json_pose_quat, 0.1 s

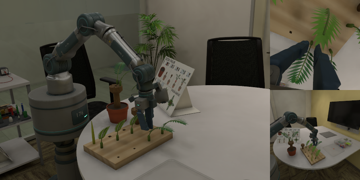R 686 -158 96, 6 0 -100, 18 98 1, 20. Base. Camera 1189 -1202 652, -45 84 -31, 89 46 -5
{"arm": {"position": [0.686, -0.158, 0.096], "rotation": [0.028, 0.091, 0.995, 0.001], "gripper": 0.020}, "base": [0.000, 0.000, 0.000]}

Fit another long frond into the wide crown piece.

{"arm": {"position": [0.685, -0.161, 0.080], "rotation": [0.028, 0.092, 0.995, 0.001]}}
